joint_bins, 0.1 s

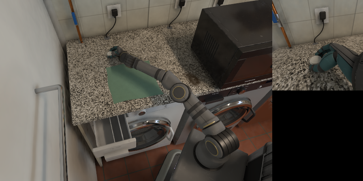R joints 32 74 52 32 85 -28 -68, 784 -246 925, 80 17 -57, 28 -95 11, 36, tips 13 16 104, 18 64 105, 4 64 105. Torso joints 435. Camera 227 422 1688, 29 -52 -80, -87 -49 0

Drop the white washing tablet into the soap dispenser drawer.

130 124 128 134 128 127 129 68 128 128 128 128 128 128 128 128 128 128
